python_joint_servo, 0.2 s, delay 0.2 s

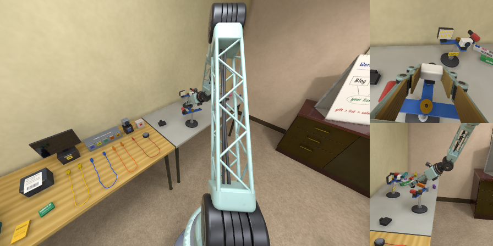R joints 47 45 107 131 32 25, 800 -641 232, 77 -25 -59, -30 -95 2, 54. Torso joints 149. Camera 42 150 812, 57 -55 -61, -69 -72 0
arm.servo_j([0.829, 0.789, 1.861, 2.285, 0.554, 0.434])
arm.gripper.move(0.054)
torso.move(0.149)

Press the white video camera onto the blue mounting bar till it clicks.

arm.servo_j([0.833, 0.792, 1.865, 2.279, 0.570, 0.450])
arm.gripper.move(0.045)
